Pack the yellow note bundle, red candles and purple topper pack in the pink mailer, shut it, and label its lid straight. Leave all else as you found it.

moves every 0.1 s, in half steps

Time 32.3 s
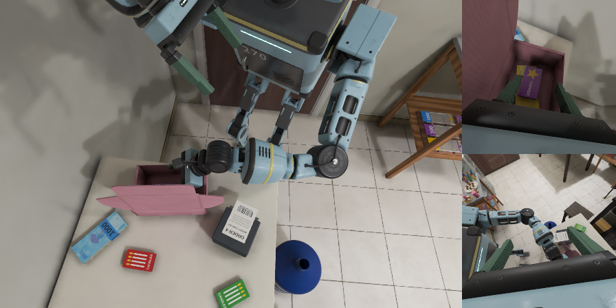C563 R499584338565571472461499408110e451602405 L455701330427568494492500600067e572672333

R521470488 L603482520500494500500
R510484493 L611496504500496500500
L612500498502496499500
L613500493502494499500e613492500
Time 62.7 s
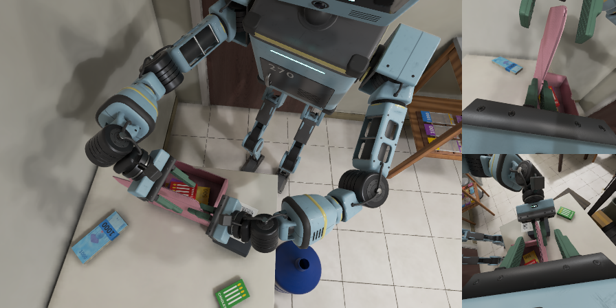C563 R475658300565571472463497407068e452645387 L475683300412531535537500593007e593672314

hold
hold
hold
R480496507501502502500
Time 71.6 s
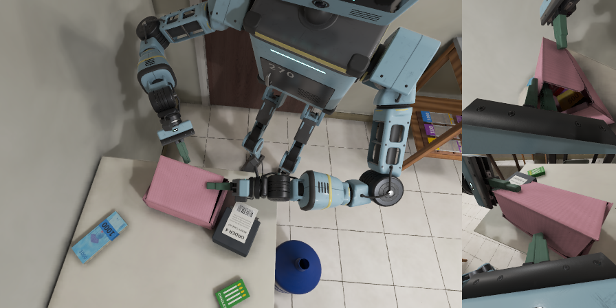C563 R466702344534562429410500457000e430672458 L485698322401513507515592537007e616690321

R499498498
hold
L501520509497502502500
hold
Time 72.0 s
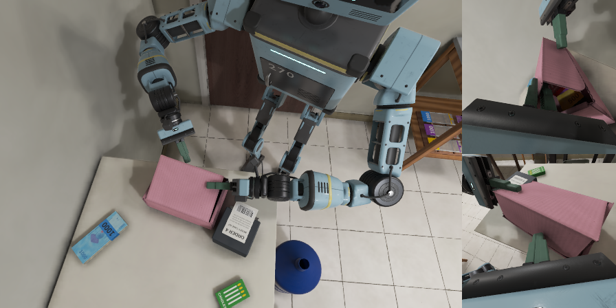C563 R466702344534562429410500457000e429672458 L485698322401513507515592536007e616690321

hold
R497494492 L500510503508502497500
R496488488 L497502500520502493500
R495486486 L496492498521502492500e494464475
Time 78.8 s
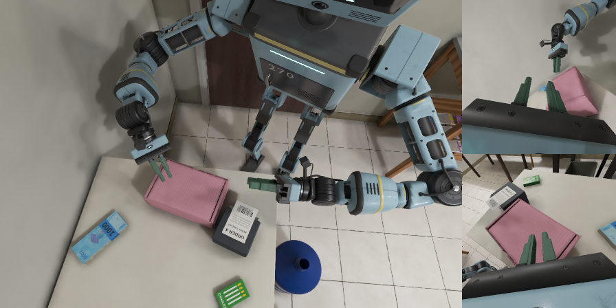C563 R451696326542563435415501447013e430673440 L515677317401490506495583556031e645667314

R473496483501494502500 L504502495498488494500e514538522
R474496484501494502500 L505504496495488494500
R477496485501494502500 L504504502495490494500
R483500487 L504508502495490494500e501470487
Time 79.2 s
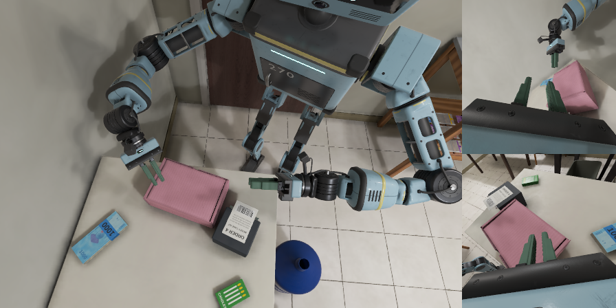C563 R446695323544564437418500443013e431672434 L516677317400495498495584554031e647672317

R484500492500498500500 L504510495493486490500e496452478
R488500494500498500500 L505512496495486489500e492452479
R489498495 L505514496493484487500
L506522495491480484500
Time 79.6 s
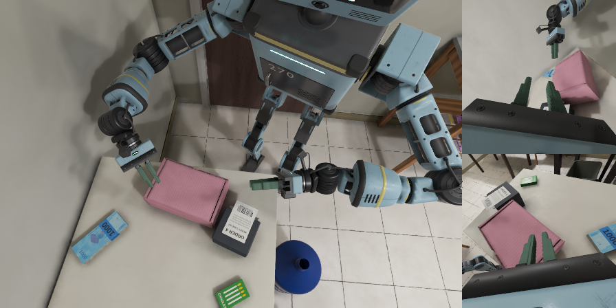C563 R444694322545564438419500442013e431671432 L517680316401502487496587549031e646662313

L508534494488474479500
R500502500 L509540496486472478500
R500502500500498500500 L510546497486470478500
L512550499486470478500
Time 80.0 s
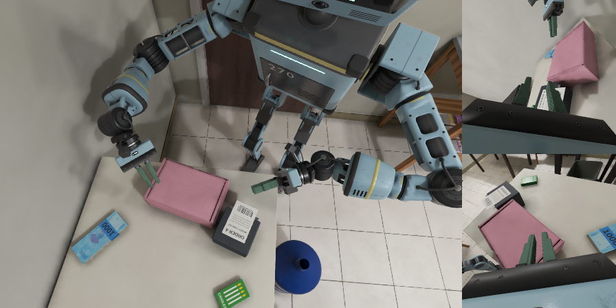C563 R444695322545564438419500441013e431671431 L519689315408515465500592539031e640657309

L512554499486472478500
L513556498488472479500
L512554496486472481500
L510552497487472482500
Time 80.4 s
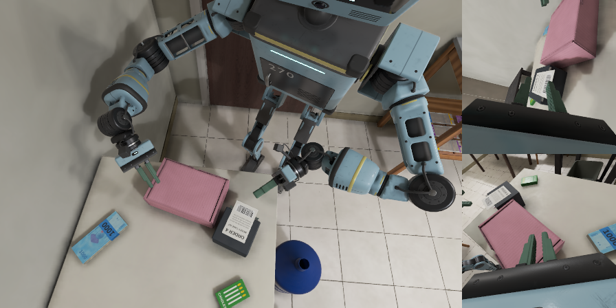C563 R444694322545564438419500441013e431671431 L522701315420524445508595530031e630663308

L510546500490474483500
L508534501492482486500
L506520501494488492500
hold
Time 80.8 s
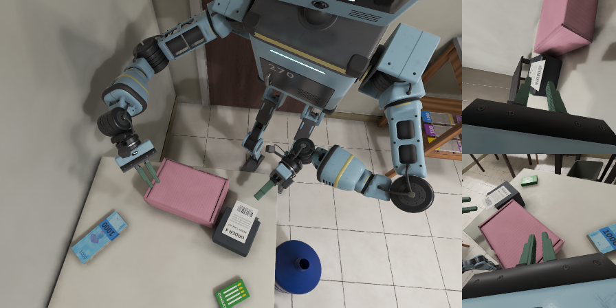C563 R444694322545564438419500441013e431671431 L523707315429527434512596526031e623669309

L500502500
hold
hold
L489506488
L479510478
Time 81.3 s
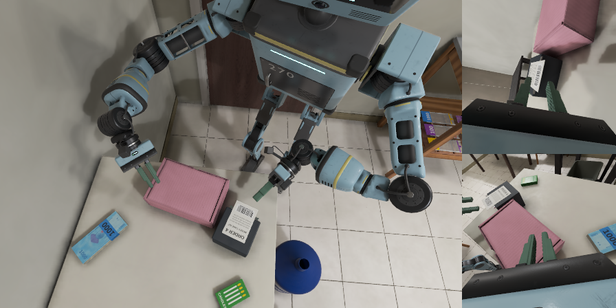C563 R444694322545564438419500441013e431671431 L522708313430527434512596526031e622669309

L473510473
L471506474
L474504477
L479502481
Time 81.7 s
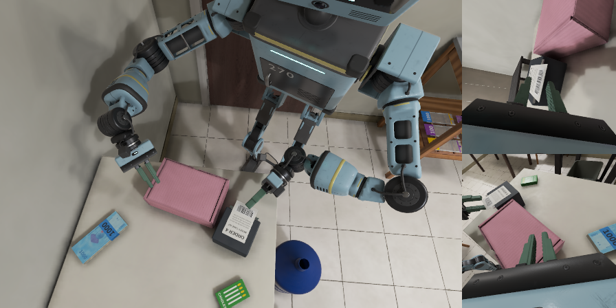C563 R444694322545564438419500441013e431671431 L516709308430527434512596526031e618669309

L487500489
L495500496
hold
L500500500500500500469
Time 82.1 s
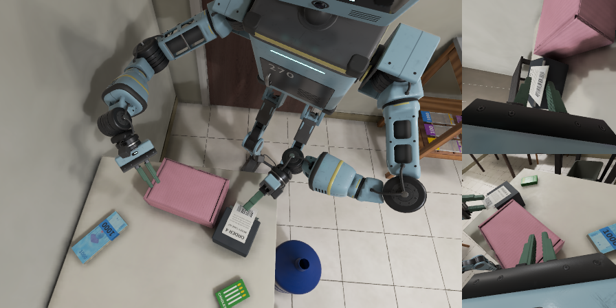C563 R444694322545564438419500441013e431671431 L515709307430527434512596526031e617668309

hold
hold
hold
L501502502
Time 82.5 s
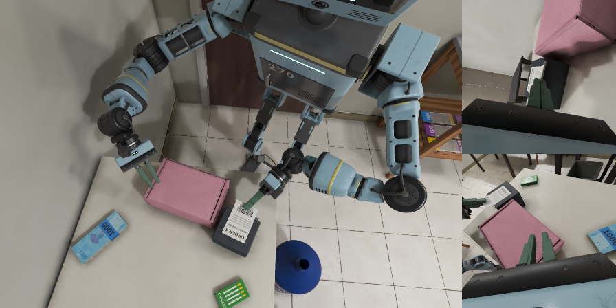C563 R444694322545564438419500441013e431671431 L515709307429526434512596526000e617668309

L504494505e496486495
L504480509e493474490
L507464513e492464489
L507454517e497464490
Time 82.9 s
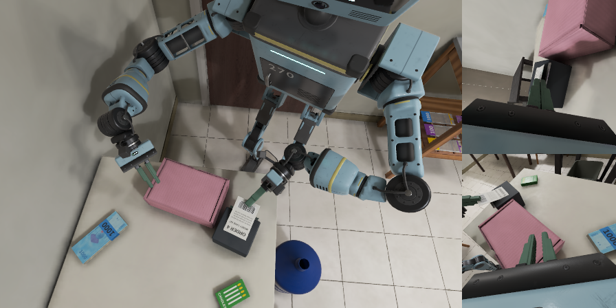C563 R444694322545564438419500441013e431671431 L516703309429527434512596526000e616663307

L506446515e497460490
L505446511e491448487
L504456509e490454490
L502468506
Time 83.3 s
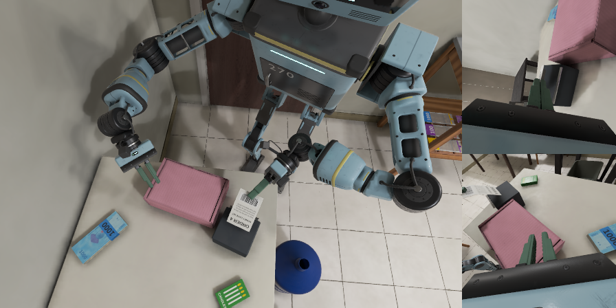C563 R444695322545564438419500441013e431671431 L517693312429527434512596527000e615654305

L501484502
hold
L500500500
hold
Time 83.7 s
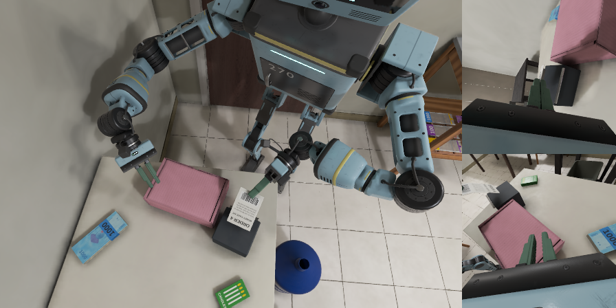C563 R444694322545564438419500441013e431671431 L517692312430527434512596527000e615653305

L500500500
hold
L490496503501502502500
L470486509501504504500
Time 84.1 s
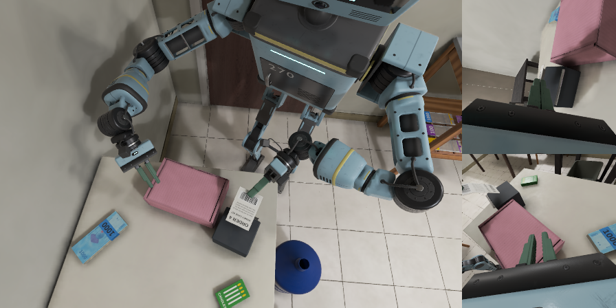C563 R444694322545564438419500441013e431671431 L516691312429526435511596527000e614653305

L444472518500508507500
L423462526501512512500e434470501
L407462532502516516500e423470506
L398468536500516517500e427492511
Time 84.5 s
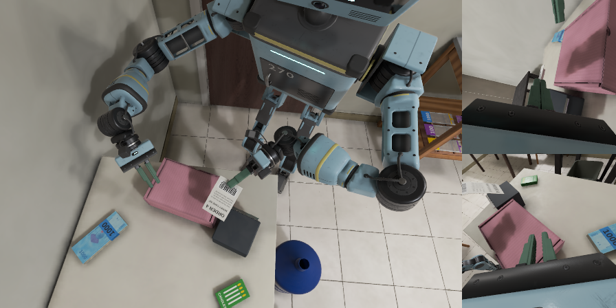C563 R443694322545564438419500441013e431671431 L498684318421519442504596527000e602648305

L399480534503508508500e414502520
L408498529509490491500e395494532
L415510529513480481500e380472545
L418516530514478478500e382472555
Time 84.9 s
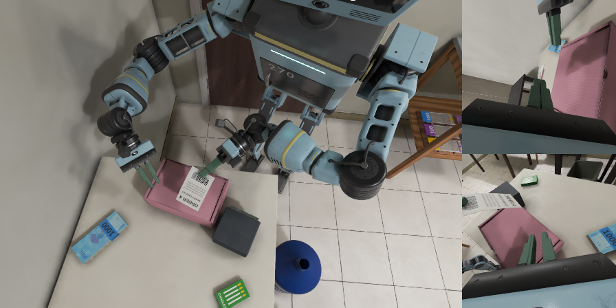C563 R443694322545564438419500441013e431671431 L478684324427528438508594533000e579646312

L433520524512480479500
L451518518508484484500
L471514511506490491500e458492530
L488506504502496496500
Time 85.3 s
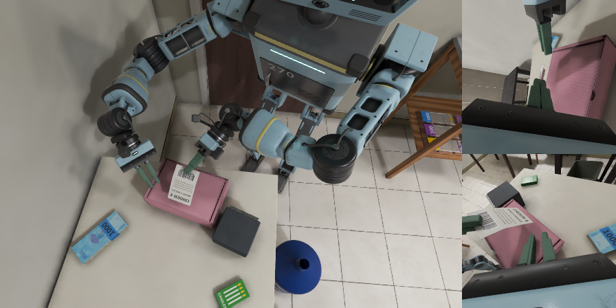C563 R444694322545564438419500441013e431671431 L468687328437539433513591540000e564644322

hold
hold
hold
hold
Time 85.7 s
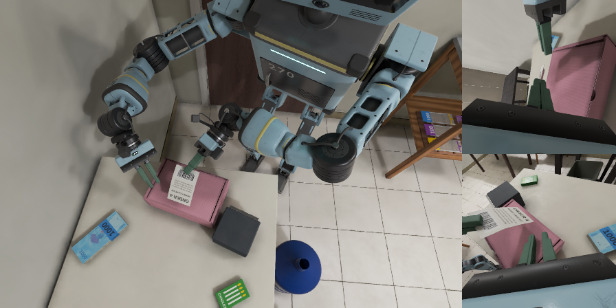C563 R444695322545564438419500441013e431671431 L468687328437539433514591540000e563644322

L499514498
L498528497
L499536498
L501536504
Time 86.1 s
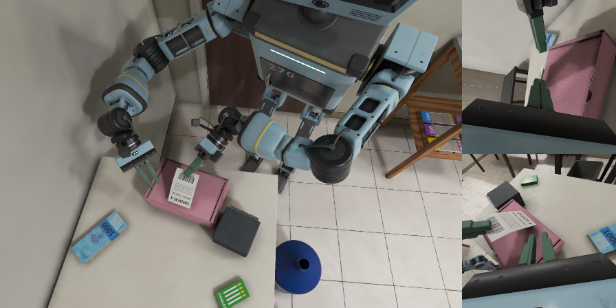C563 R444695322545564438419500441013e431671431 L468693327437539433514591540000e563647323

L504536509
R502500499 L505536514
R515502494 L505534514
R533508488 L505534514
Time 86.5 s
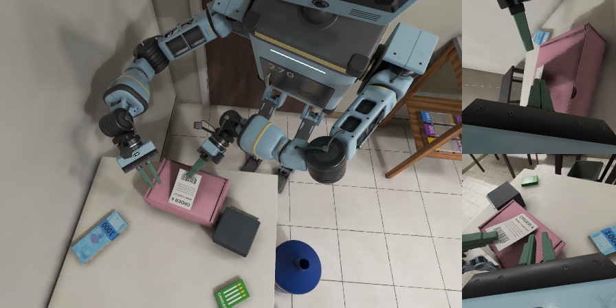C563 R446695321545564438419500441013e432671431 L469700330437539433514591540000e562651324

R556512482 L504534512
R570516477 L503530510
R571520476 L504518505
R568526478500502500500
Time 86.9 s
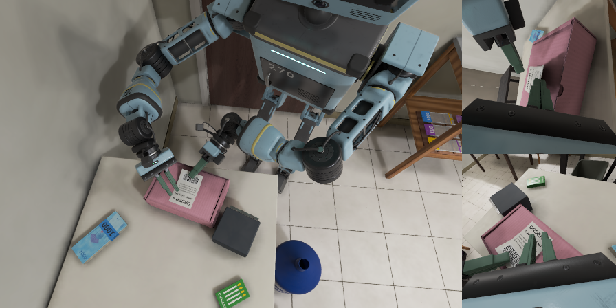C563 R460699316545564438419501441013e434674427 L470706332437539433514591540000e561655326

R542530487
R515534497 L500500500500500500513
R500530500
R501524502
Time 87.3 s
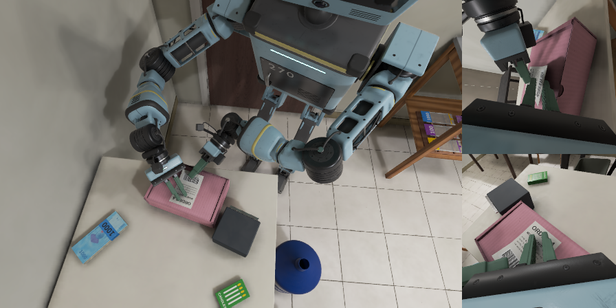C563 R464705315545564437418500442013e436678426 L470706332437539433514591539013e561655326

R500510500
hold
R498510501
hold
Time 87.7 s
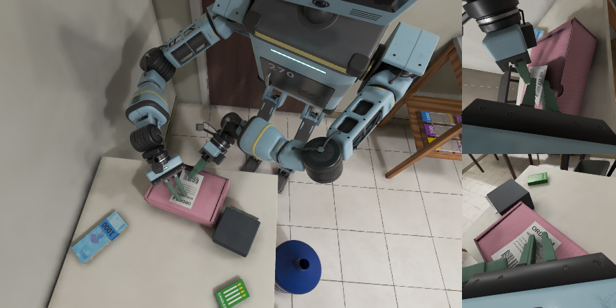C563 R464705315545563437418500442013e436678426 L470706332437539433514591540013e561655326

hold
hold
R498508501 L513494511
R498504501 L526486523
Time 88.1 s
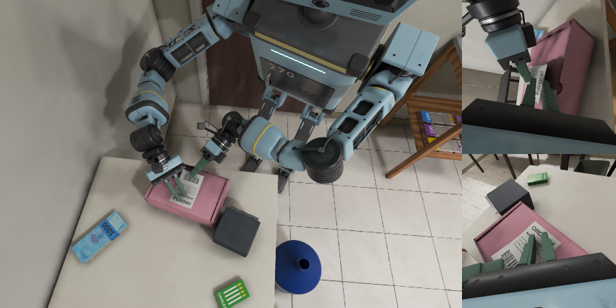C563 R463705315545564437418500442013e436678426 L472705334437539433514591540013e561655326

R501492502 L537480528
R502480506 L546480526
R509480530 L563478526
R517494554 L575478525500500500540
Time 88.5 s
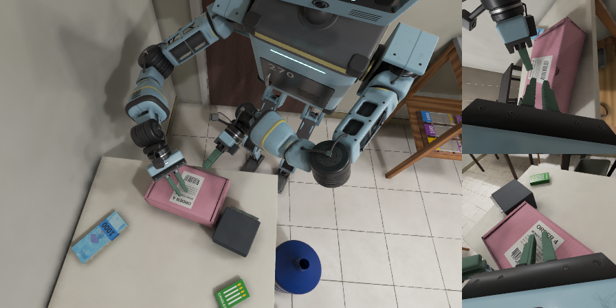C563 R465702319544564438418500442013e435677428 L483700339436539433514591540013e565653322

R516512546 L566482519500500500540
R508526521 L547488513500498500540
R502522503 L524494505499498498527
R500506500
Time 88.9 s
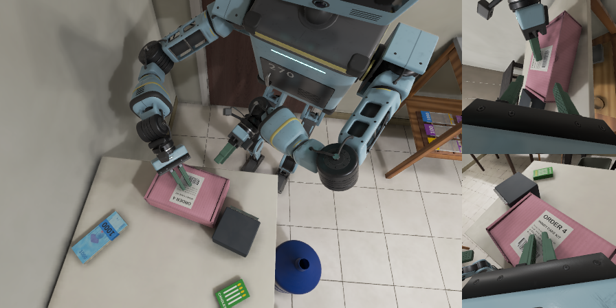C563 R467706323544564437418500442013e434678434 L492698342437539433514591540060e568651319

R500492500 L500502500500500500500
R501480504
R511480529
R520494555
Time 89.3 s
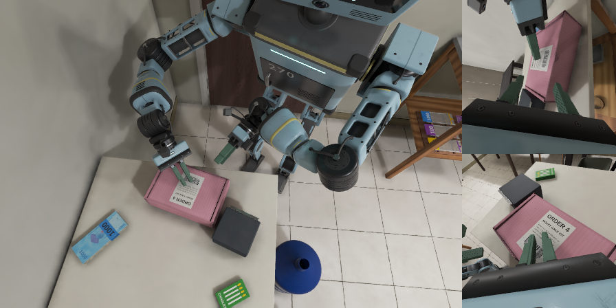C563 R468703328544564438418500442013e433677437 L492698342437539433514591540060e568651319

R514512547
R505524521
R502522503 L499500498
hold
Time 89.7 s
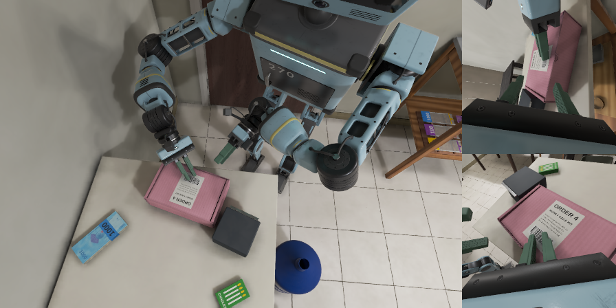C563 R470706332544564437418500442013e432677443 L492698342437539433514591540060e568651319

hold
hold
hold
R498482501
R495458506501500502540
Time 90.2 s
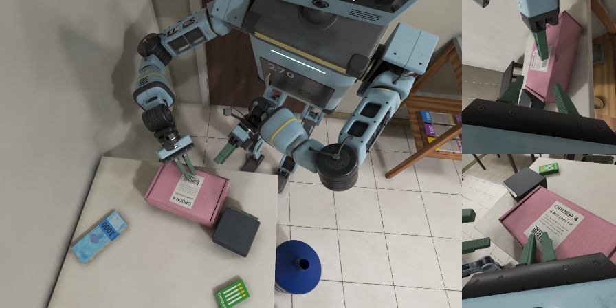C563 R469703333544564438418500442013e432677443 L492698342437539433514591540060e568651319

R480434524500500500540
R467426543500500500540
R460422554500500500533
R460426554
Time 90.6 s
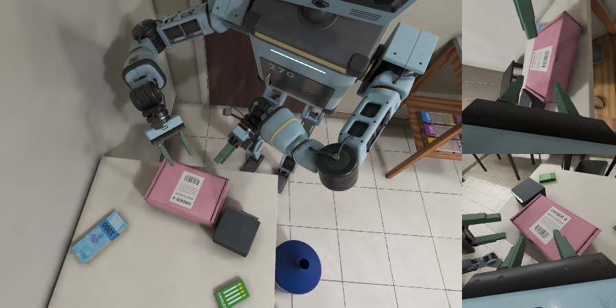C563 R462687342544565437418500442060e428669450 L492698342437539433514591540060e568651319

R467442543
R477462529
R489480515
hold
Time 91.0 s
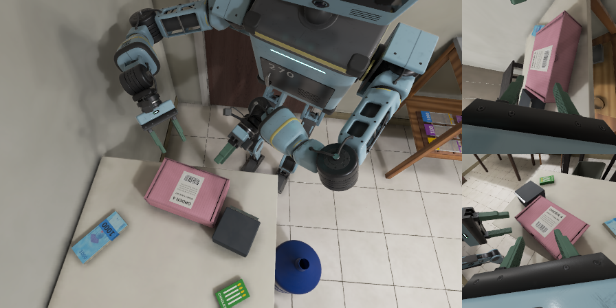C563 R459680348544565438418500442060e426663457 L492698342437539433514591540060e568651319

hold
hold
hold
hold
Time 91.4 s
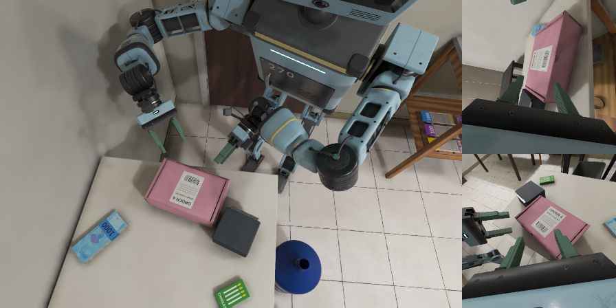C563 R459680348544565438418500442060e426663457 L492698342437539433514591540060e568651319

hold
hold
hold
hold
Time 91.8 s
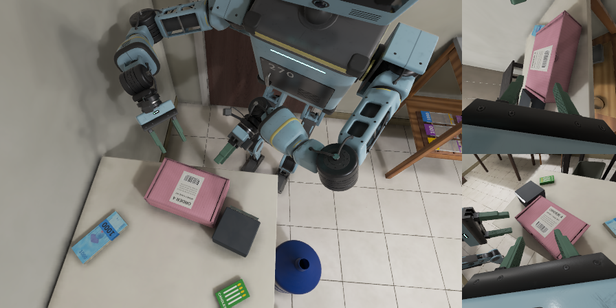C563 R459680348544565438418500442060e426663457 L492698342437539433514591540060e568651319

done
